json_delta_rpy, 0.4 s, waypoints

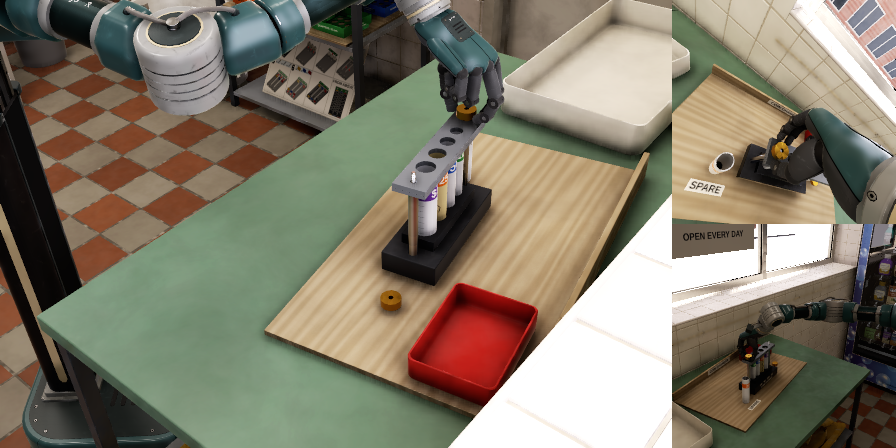R 690 -243 179, -1 0 -100, 76 -65 -1, 31, tips 15 24 124, 24 70 125, 6 70 125, -10 41 64, -22 39 57. Base. Camera 530 -1220 748, -3 79 -61, 100 -1 -5

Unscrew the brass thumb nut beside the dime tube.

{"arm": {"position": {"x": 0.7, "y": 1.0, "z": 0.3}, "rotation": {"roll": -0.6, "pitch": -0.1, "yaw": -41.2}, "grip": 0.23, "thumb": {"thumb_x": -0.2, "thumb_y": 4.7, "thumb_z": -0.8}, "index": {"index_x": 0.0, "index_y": -4.8, "index_z": 0.0}, "middle": {"middle_x": 0.0, "middle_y": -2.0, "middle_z": 0.0}, "ring": {"ring_x": 0.0, "ring_y": 0.1, "ring_z": 1.9}, "little": {"little_x": 0.9, "little_y": -0.7, "little_z": 1.9}}}
